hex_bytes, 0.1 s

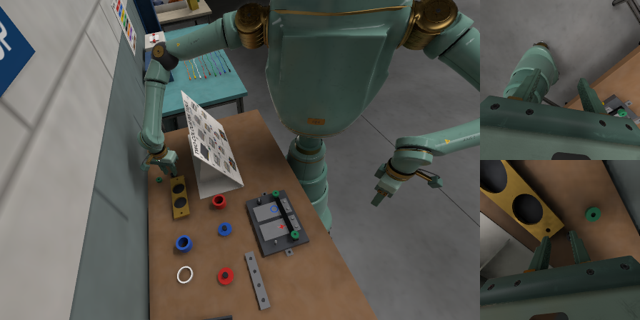R -376 744 593, 1 100 0, -98 1 22, 34. L 393 664 383, 0 100 1, -72 0 -69, 66. Base. Camera 806, -7 76 65, 100 10 0

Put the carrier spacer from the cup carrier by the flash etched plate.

7BD82C849800800800B18800800800800800800672800800800
